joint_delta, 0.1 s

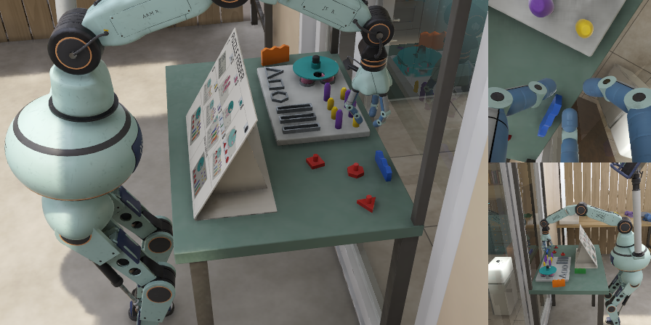R joints 6 56 54 1 61 -4, 659 -76 91, 4 0 -100, 100 -5 4, 33, tips 0 -24 147, 21 12 146, -21 12 146. Torso joints 284. Base. Camera 219 -1295 978, 7 77 -63, 99 -12 -3

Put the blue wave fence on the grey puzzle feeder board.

R540529460510507438500t500500500i500500500m500501500 B500500500
